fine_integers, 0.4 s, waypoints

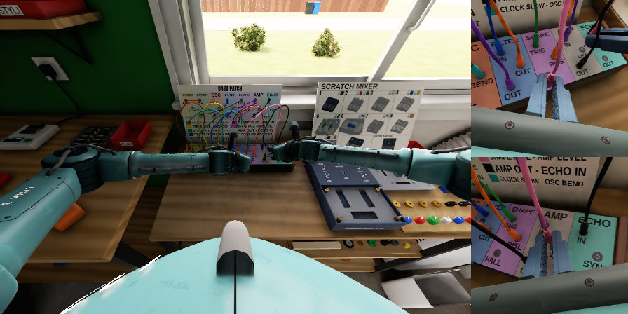R 607 -152 97, 72 35 -61, 43 -90 -1, 9. L 547 -36 108, 69 -39 -62, -50 -87 -1, 9. Base. Head 0 46. Camera 110 0 559, 70 0 -72, 0 -100 0
60714,-15222,9672,-25828,-5803,-12775,938,54723,-3576,10823,25539,-6912,12510,934,0,0,0,-11,8018

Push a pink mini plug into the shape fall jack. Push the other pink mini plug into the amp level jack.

60671,-15198,9716,-25840,-5820,-12779,32,57227,-4899,9971,25455,-6742,12603,6,-9,2,0,-8,8000
